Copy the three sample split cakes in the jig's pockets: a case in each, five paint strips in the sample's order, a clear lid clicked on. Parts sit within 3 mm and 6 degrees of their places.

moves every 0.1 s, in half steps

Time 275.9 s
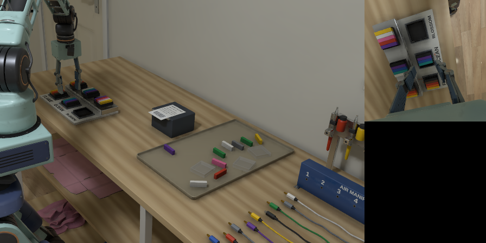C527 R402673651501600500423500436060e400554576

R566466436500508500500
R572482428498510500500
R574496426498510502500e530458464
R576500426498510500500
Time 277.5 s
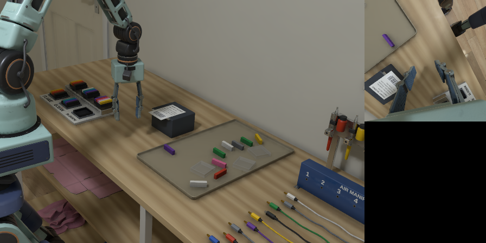C527 R465667586500600501406500465060e431527545

R576500424498512498500e536498470
R576500426500512500500e538500470
R576500426500512500500
R576500424498512500500
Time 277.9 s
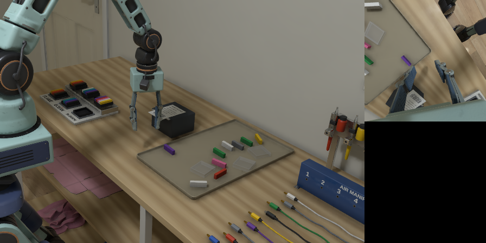C527 R484667567500600500403500475060e439527538

R576500424498512500500
R574500426500512498500
R574500426500510498500
R576500424498510498500
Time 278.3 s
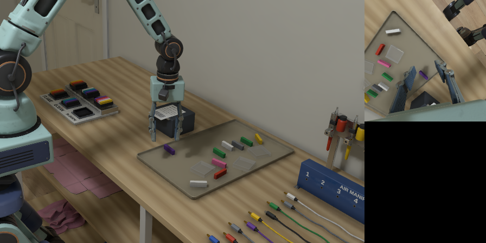C527 R500667551500600500401500484060e448529530

R576502426498510500500
R576502426500510500500
R572514426500510500500e544526478
R568528432500510498500
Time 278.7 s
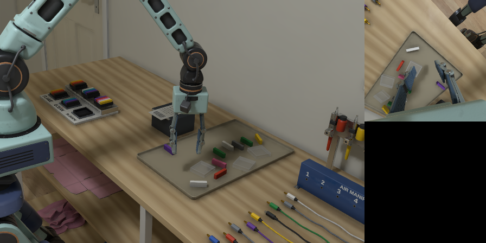C527 R516668534499600500400499492060e458534524

R552542450500508498500
R534546466
R516540484498504498500
R506526494
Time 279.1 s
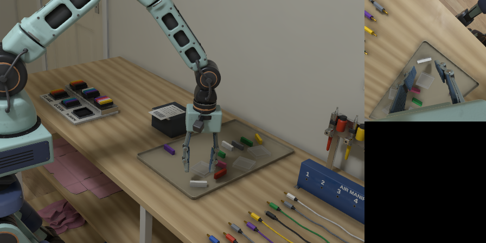C527 R524676526499600500400499496060e467541522

R502512498
hold
hold
R500500502
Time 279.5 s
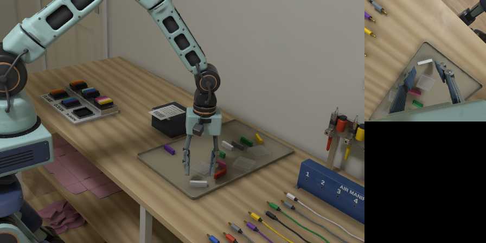C527 R525679525500600499400500497060e467542522

hold
hold
R500514500
R500526502
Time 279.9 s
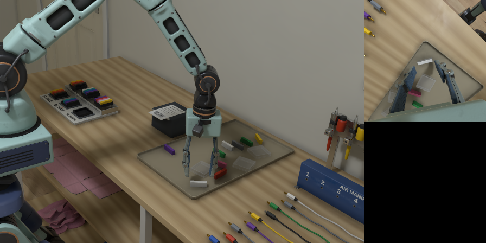C527 R525681526500600499400500497060e468543522

R500528502
R498522502502500500500
R498516500
R500510498
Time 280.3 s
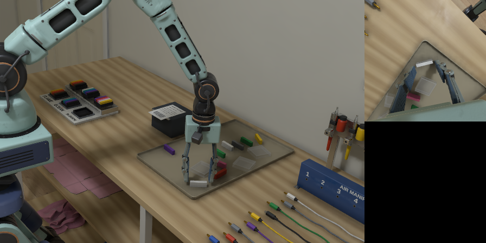C527 R524685526500600500400500497060e470546522

R500506500
R500502500
hold
R500500500500500500486
hold
